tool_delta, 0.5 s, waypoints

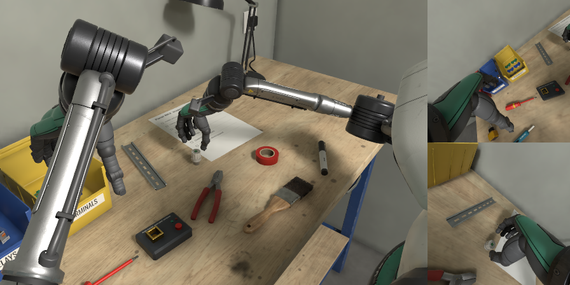R -55 552 798, 0 100 0, -77 0 63, 44, tips 15 18 124, 21 76 125, 4 76 125, -12 77 122, -28 79 109. L -174 332 414, 0 100 0, 77 0 -63, 96, tips 15 12 123, 21 -106 124, 4 -106 125, -13 -107 122, -28 -104 102. Camera 626, -1 57 82, 100 1 0

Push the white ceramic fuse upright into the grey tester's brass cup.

R500502536500500500501t500499500i500501500m500500500r500500500l500500500 L500500500
